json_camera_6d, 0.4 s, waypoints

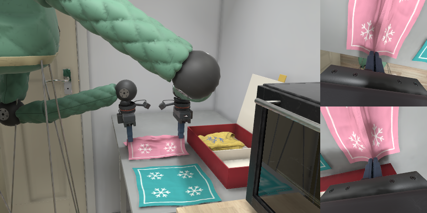R 90 126 1253, -2 96 28, -22 -28 94, 2. L -126 135 1203, 5 95 30, 21 28 -94, 2. Base. Camera 506, 1 -97 -26
{"right": {"position": [0.090, 0.126, 1.253], "rotation": [-0.976, 0.041, -0.215, -0.218, -0.278, 0.936], "gripper": 0.002}, "left": {"position": [-0.126, 0.135, 1.203], "rotation": [0.976, -0.108, 0.187, 0.210, 0.279, -0.937], "gripper": 0.002}, "base": [0.000, 0.000, 0.000]}

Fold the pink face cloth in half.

{"right": {"position": [0.090, 0.089, 1.249], "rotation": [-0.976, 0.040, -0.215, -0.217, -0.303, 0.928], "gripper": 0.003}, "left": {"position": [-0.127, 0.099, 1.200], "rotation": [0.970, -0.169, 0.173, 0.218, 0.305, -0.927], "gripper": 0.003}, "base": [0.000, 0.000, 0.000]}
